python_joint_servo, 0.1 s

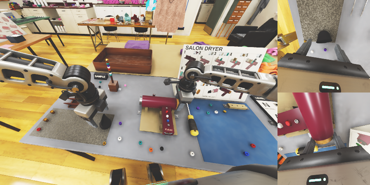R joints 67 62 -79 115 -104 87 -22, 386 -261 47, 0 -2 -100, 97 -25 0, 55. L joints 114 35 -126 124 -85 61 147, 343 129 85, 0 0 -100, 91 -42 0, 78. Torso joints 386. Base. Head -8 47. Camera 119 -11 456, 68 -9 -73, -13 -99 0
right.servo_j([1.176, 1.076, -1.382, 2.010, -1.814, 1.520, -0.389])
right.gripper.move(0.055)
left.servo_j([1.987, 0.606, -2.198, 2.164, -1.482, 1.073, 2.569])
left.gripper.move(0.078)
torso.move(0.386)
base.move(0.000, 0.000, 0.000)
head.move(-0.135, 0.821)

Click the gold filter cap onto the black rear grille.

right.servo_j([1.170, 1.099, -1.378, 2.017, -1.808, 1.503, -0.409])
right.gripper.move(0.042)
